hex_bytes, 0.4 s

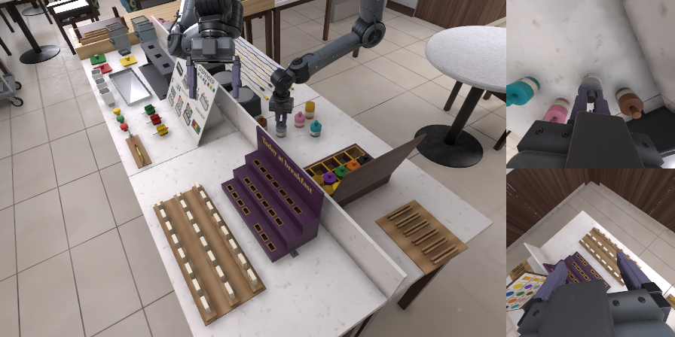R -120 415 633, -5 76 -64, -100 0 8, 94. L 68 853 1050, 0 100 0, -96 0 28, 16. Base. Camera 922, -5 73 68, 100 6 0

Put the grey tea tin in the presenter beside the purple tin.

8008008008008008000008AE76162D7FF802761FF2800800800
